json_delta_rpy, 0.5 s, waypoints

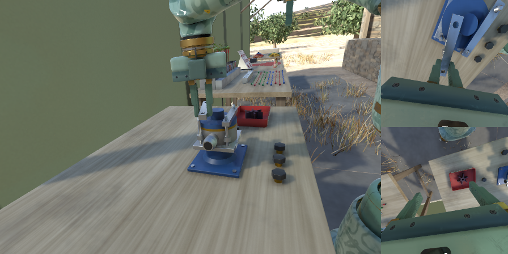R 400 -244 370, 0 0 -100, 0 100 0, 110. L 566 303 178, 0 0 -100, -96 -26 0, 17. Base. Camera 401 707 309, 42 -84 -36, -91 -41 -11

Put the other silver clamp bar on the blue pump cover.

{"right": {"position": {"x": -0.6, "y": -0.1, "z": -0.5}, "rotation": {"roll": 0.1, "pitch": 0.0, "yaw": 0.0}}, "left": {"position": {"x": 31.9, "y": -56.6, "z": -1.5}, "rotation": {"roll": -0.2, "pitch": -0.5, "yaw": -12.7}, "grip": 0.00}, "base": {"forward": -0.1, "left": -0.1, "turn_left": 0.0}}
